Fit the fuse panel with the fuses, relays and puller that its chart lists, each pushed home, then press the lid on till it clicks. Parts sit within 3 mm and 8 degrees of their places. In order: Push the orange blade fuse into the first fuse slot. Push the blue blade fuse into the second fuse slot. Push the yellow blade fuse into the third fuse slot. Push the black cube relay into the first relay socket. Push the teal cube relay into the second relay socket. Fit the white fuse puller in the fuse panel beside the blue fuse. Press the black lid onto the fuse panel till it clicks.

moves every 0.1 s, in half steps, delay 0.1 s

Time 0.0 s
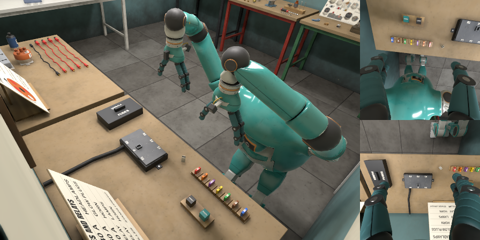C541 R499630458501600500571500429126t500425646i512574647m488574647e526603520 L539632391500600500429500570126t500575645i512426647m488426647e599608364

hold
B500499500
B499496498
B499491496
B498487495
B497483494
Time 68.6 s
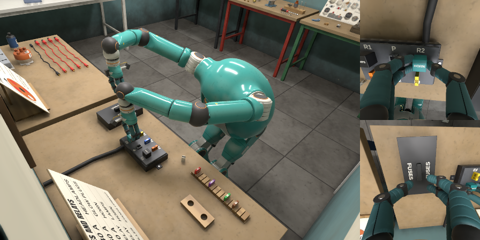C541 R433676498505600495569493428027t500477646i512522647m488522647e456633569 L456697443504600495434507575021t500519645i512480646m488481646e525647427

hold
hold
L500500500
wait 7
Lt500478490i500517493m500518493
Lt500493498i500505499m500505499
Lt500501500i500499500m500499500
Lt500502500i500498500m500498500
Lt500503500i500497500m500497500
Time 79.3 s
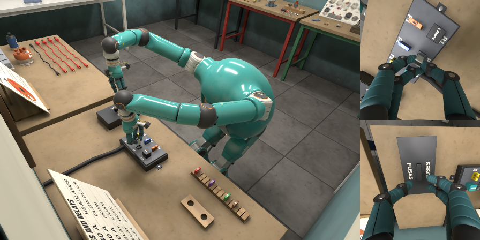C541 R433676498505600495569493428027t500477646i512522647m488522647e456633569 L464692431513598511468515407000t500508643i512486646m488504641e531643419

hold
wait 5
L500506500502504502500t500478488i500529485
L502510498501508506500
L502512498
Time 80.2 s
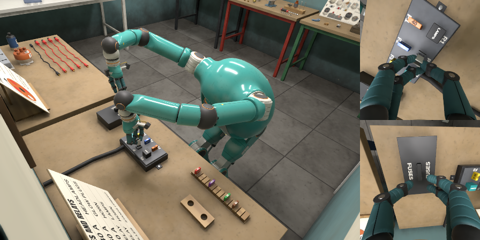C541 R433676498505600495569493428027t500477646i512522647m488522647e456633569 L464693431511599512465515408000t500508643i512486646m488504641e532643417

L502508500
L500508500
L500510500
L500510500
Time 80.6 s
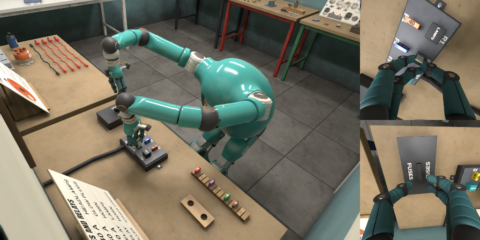C541 R433676498505600495569493428027t500477646i512522647m488522647e456633569 L464695431511599512464515408000t500508643i512486646m488504641e532644416

L500506500
L500504500
hold
hold
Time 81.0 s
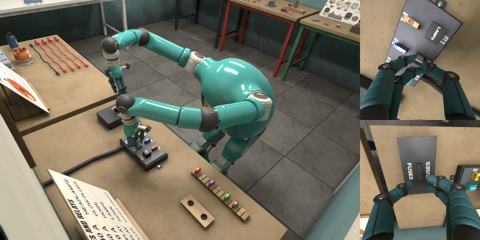C541 R433676498505600495569493428027t500477646i512522647m488522647e456633569 L464696431511599512464515408000t500508643i512486646m488504641e532645416

hold
L500504500
L500506500
L500508500
L500508500
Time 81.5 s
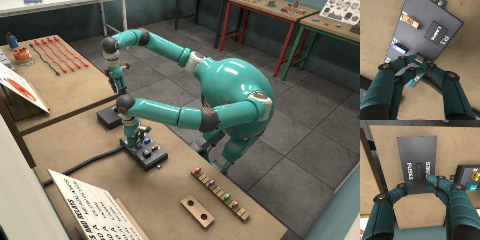C541 R433676498505600495569493428027t500477646i512522647m488522647e456633569 L464697431511599512464515408000t500508643i512486646m488504641e532645416

hold
hold
L500502500
L500498500
Lt500479489i500530484
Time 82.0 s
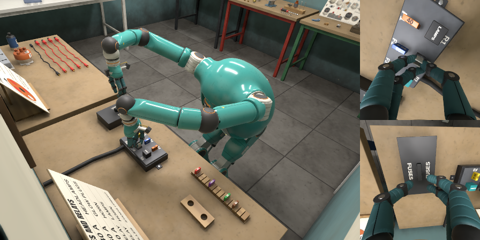C541 R433676498505600495569493428027t500477646i512522647m488522647e456633569 L464697431511599511464515408000t500508643i512486646m488504641e532645416

hold
hold
Lt500489495i500516494m500506497
Lt500499500i500500501m500499500
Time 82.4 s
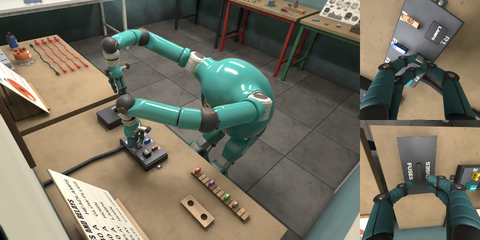C541 R433676498505600495569493428027t500477646i512522647m488522647e456633569 L464697431511599512464515408000t500509644i512486646m488505641e532645416

Lt500501500i500498500m500498500
Lt500502499i500498499m500498499
Lt500503500i500498499m500497500
Lt500508500i500493499m500486502
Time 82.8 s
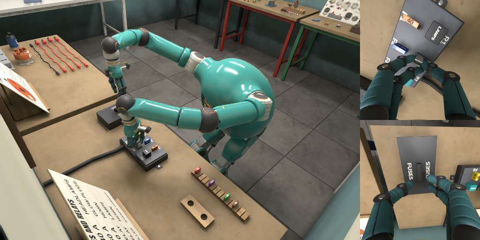C541 R433676498505600495569493428027t500477646i512522647m488522647e456633569 L464697431511599512464515408001t500511644i512483647m488502641e532645416

Lt500509501i500491500m500482504
Lt500508501i500495500m500483504
Li500501500m500489503
Lm500493501
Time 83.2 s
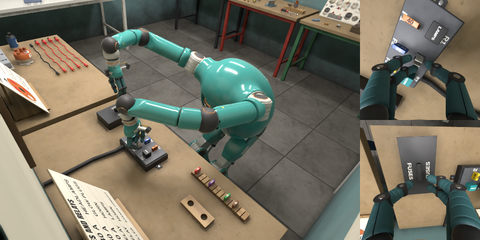C541 R433676498505600495569493428027t500477646i512522647m488522647e456633569 L464697431511599512464515408023t500520645i512476646m488484645e532645416

L500492500i500503500
L500478500t500501500m500498500
R500508500 L500460500500504502500
R500522498 L500444500502512504500
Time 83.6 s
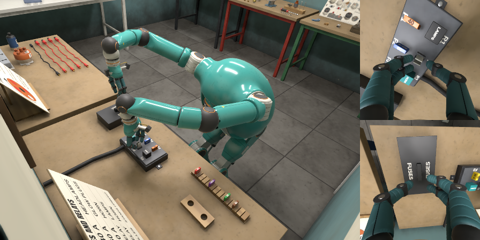C541 R433676498505600495569493428027t500477646i512522647m488522647e456633569 L464694431511599512464515408025t500521645i512479646m488480646e532644416

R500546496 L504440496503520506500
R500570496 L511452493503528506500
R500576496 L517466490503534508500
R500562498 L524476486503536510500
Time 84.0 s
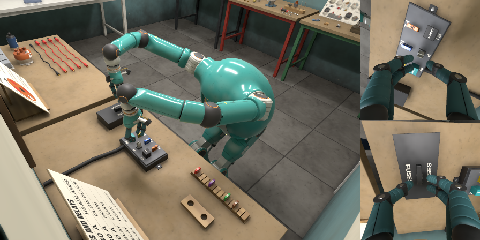C541 R433688497505600495569493428027t500477646i512522647m488522647e455638571 L466682430508599512447514416025t500522645i512479646m488480646e535638415

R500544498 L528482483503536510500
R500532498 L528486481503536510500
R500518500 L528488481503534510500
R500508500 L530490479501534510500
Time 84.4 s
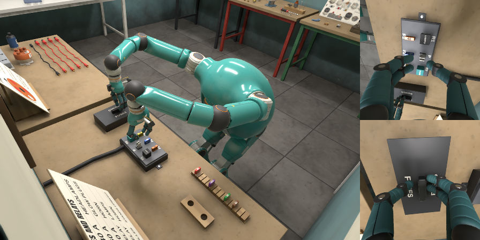C541 R433696497505600495569493428027t500477646i512522647m488522647e454641571 L471678427503599513428511432025t500522645i512479646m488480646e541637409

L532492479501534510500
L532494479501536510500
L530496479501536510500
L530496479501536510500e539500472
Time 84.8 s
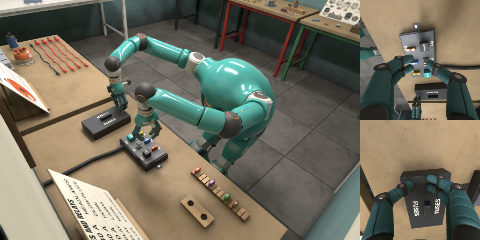C541 R433697497505600495569493428027t500477646i512522647m488522647e454641571 L478676422499599513412505453025t500522645i512479646m488480646e549637401

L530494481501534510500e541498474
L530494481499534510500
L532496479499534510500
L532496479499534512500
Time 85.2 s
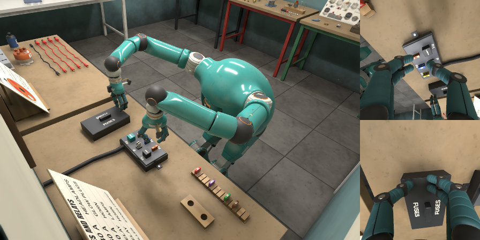C541 R433697497505600495569493428027t500477646i512522647m488522647e454641571 L485675418494599514402496482025t500522645i512479646m488480646e560638393

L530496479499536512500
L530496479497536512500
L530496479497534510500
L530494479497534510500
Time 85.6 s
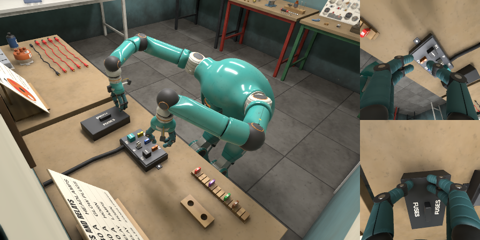C541 R433697497505600495569493428027t500477646i512522647m488522647e454641571 L492674413489598514401487509025t500522645i512479646m488480646e569640389

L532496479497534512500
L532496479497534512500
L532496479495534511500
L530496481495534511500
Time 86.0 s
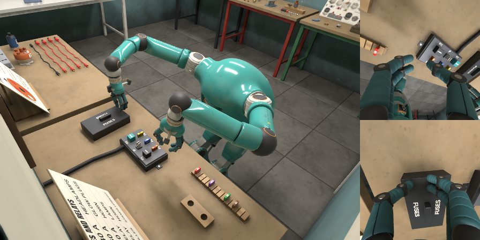C541 R433697497505600495569493428027t500477646i512522647m488522647e454641571 L498673409485598515407480532025t500522645i512479646m488480646e576641386

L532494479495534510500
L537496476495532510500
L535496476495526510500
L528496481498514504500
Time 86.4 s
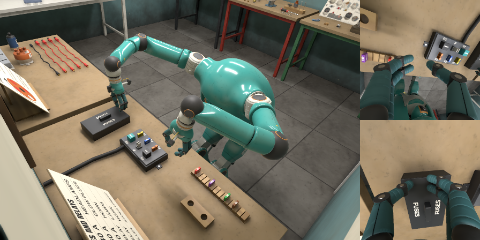C541 R433697497505600495569493428027t500477646i512522647m488522647e454641571 L505672404481597516420475555025t500522645i512479646m488480646e586642384

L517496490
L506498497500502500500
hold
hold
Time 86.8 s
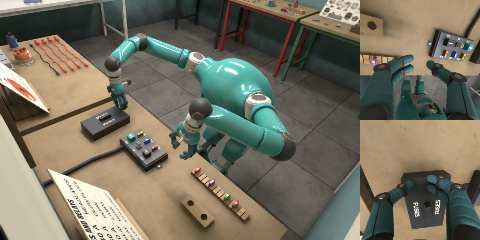C541 R433697497505600495569493428027t500477646i512522647m488522647e454641571 L510672402480597516425474561025t500522645i512479646m488480646e590642383

hold
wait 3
R500486500
R500468500
R500444500
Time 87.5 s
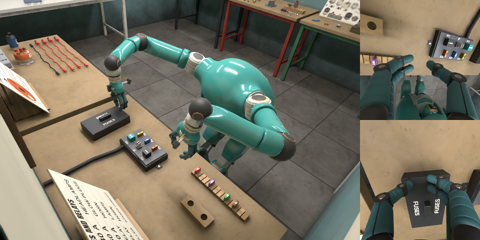C541 R433694497505600495569493428027t500477646i512522647m488522647e454640571 L510672402480597516425474561025t500522645i512479646m488480646e590642383

R498430500
R493432489e506470479
R482444476
R467462452500498500500
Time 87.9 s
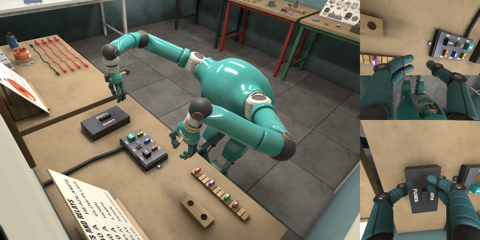C541 R432681495505600495569493428027t500477646i512522647m488522647e455636569 L510671402480597516425474561025t500522645i512479646m488480646e590642383

R453478433
R451490430
R458496441
R470500461
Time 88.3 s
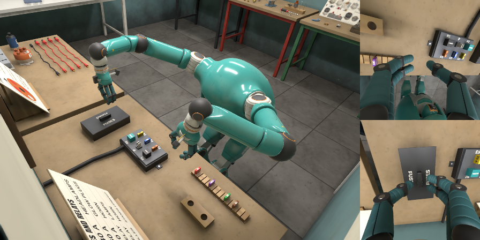C541 R421676481506600495570492429027t500477646i512522647m488522647e456635546 L510672402480597516425474561025t500522645i512479646m488480646e590642383

R481502476
hold
R496500498
hold
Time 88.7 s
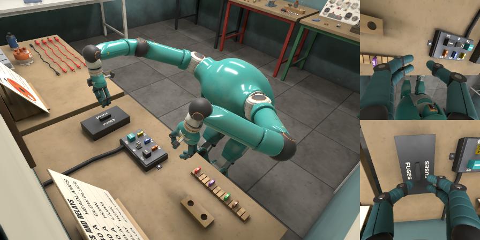C541 R419676478505600495570493429027t500477646i512522647m488522647e457635541 L510672402480597516425474561025t500522645i512479646m488480646e590642383

hold
hold
R500514500
R500534500500498500500
R500558502
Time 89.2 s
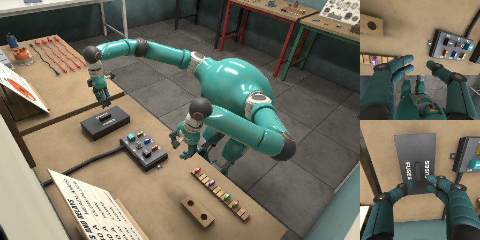C541 R419680477505600495570493429027t500477646i512522647m488522647e456637542 L510672402480597516425474561025t500522645i512479646m488480646e590642383

R498572502
R498566502
R500552500
R500536500
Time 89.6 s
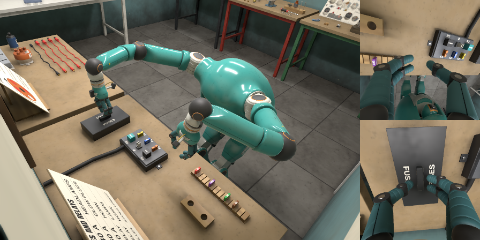C541 R419694478505600495571493430027t500477646i512522647m488522647e454643545 L510672402480597516425474561025t500522645i512479646m488480646e590642383

R500524500
R500512500
hold
hold
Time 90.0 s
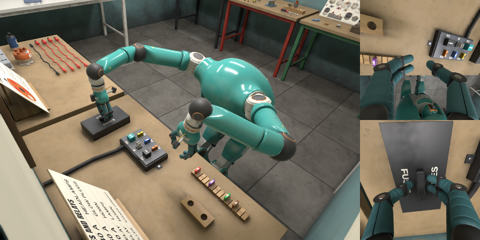C541 R419697478505600495571493430027t500477646i512522647m488522647e453644545 L510672402480597516425474561025t500522645i512479646m488480646e590642383

Rt500504500i500496500m500496500
Rt500505500i500495500m500495500
Rt500505500i500495500m500495500
Rt500505500i500495500m500495500
Rt500505500i500495500m500495500
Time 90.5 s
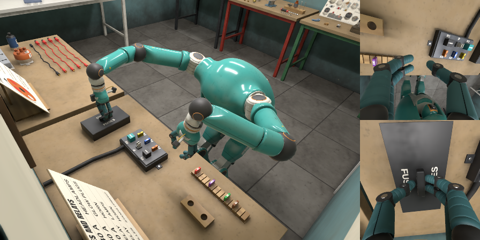C541 R419697478505600495571493430017t500483646i512517647m488517647e453644545 L510672402480597516425474561025t500522645i512479646m488480646e590642383

Rt500505500i500495500m500495500
Rt500501499i500499499m500499499
Rt500512494i500490496m500491496
Rt500523488i500482492m500482492
Rt500530483i500476489m500476489
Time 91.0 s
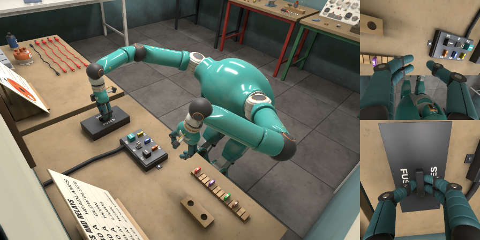C541 R419697478505600495571493430011t500486645i512514646m488514646e453644545 L510672402480597516425474561025t500522645i512479646m488480646e590642383

R500498500i500477489m500477489
R500488500i500477489m500477489
R500474500
R502452498
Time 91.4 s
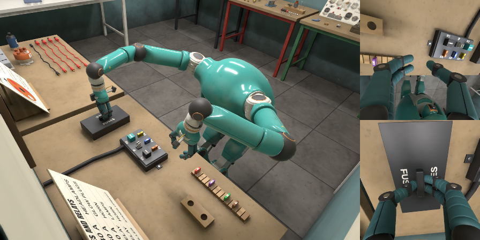C541 R418694478505600495571493430010t500487645i512514646m488514646e453643545 L509672402480597516425474561025t500522645i512479646m488480646e590642383

R504432498500496500500
R509424493500486500500
R518432486500474502500
R526448479502466502500
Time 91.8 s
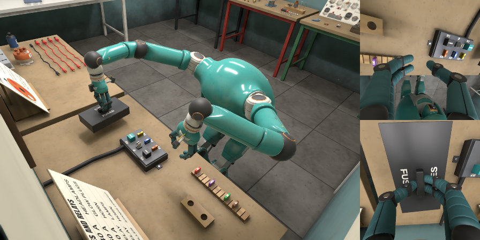C541 R420681477505600495576493435010t500487645i512514646m488514646e455638543 L510672402480597516425474561025t500522645i512479646m488480646e590642383

R533460473502462502500
R538474468500462502500
R542486466500464502500
R544494465502464500500
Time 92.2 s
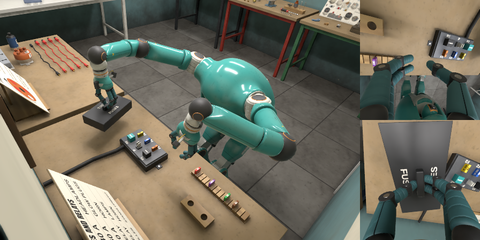C541 R427674471505600497591494459010t500487645i512514646m488514646e458634537 L510672402480597516425474561025t500522645i512479646m488480646e590642383

R544498463502462500500
R546498463500462500500
R546498465500464500500e513494477
R544500465500464500500e515492475
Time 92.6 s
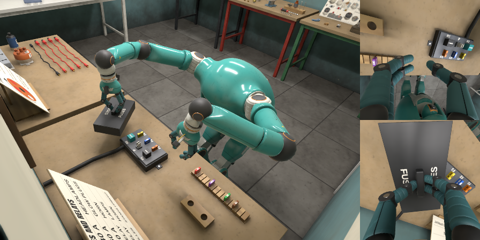C541 R439673462505600500599495489010t500487645i512514646m488514646e461633530 L510672402480597516425474561025t500522645i512479646m488480646e590642383

R544500463500462500500 L500500500
R544498463500462500500
R544498465500464500500
R544500465500464500500
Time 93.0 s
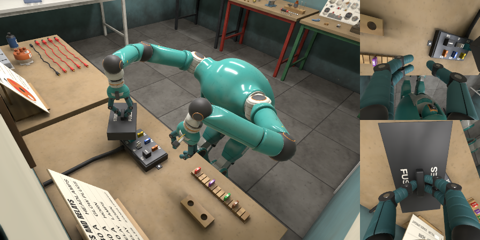C541 R447673454505600501599495514010t500487645i512514646m488514646e463633525 L509672402480597516425474561025t500522645i512479646m488480646e590642383

R544500463500462500500
R544498463500462498500
R544498465500464498500
R544500465500464500500
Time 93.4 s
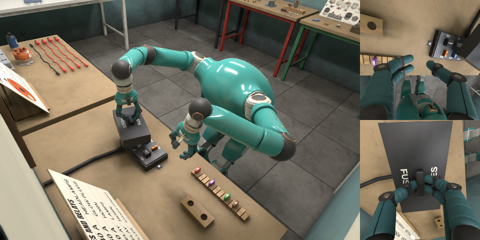C541 R457673446505600503591494542010t500487645i512514646m488514646e467633517 L509672402480597516425474561025t500522645i512479646m488480646e590642383

R544500463500464500500
R547502461500468498500
R546506463500476498500
R533518473498486500500
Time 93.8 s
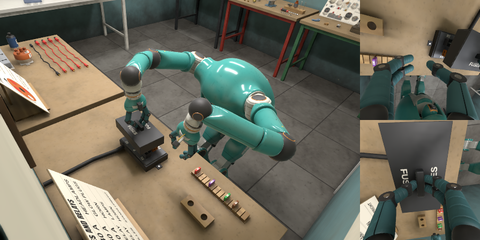C541 R467674438505600505577493563010t500487645i512514646m488514646e474634508 L509672402480597516425474561025t500522645i512479646m488480646e590642383

R515528488
R504532496500500500500
R500530500
R500528500
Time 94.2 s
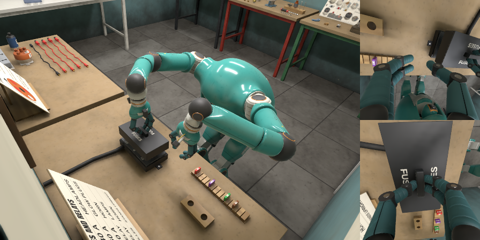C541 R470680435505600505575493566010t500487645i512514646m488514646e475636506 L509672402480597516425474561025t500522645i512479646m488480646e590642383

R500522500
hold
R500502500
hold
